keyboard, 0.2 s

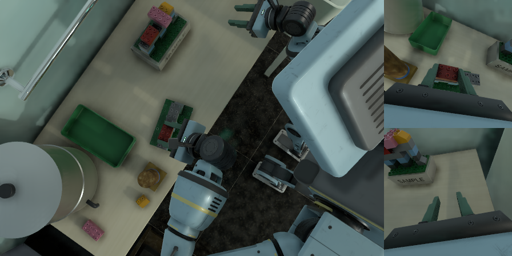R 127 934 439, -74 58 33, 40 0 92, 41. L -86 902 67, -69 67 28, 37 -1 93, 46. Base. Camera 1014, -1 100 9, 100 1 0

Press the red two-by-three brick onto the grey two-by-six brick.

L> a2 f10 s4 q1 x10
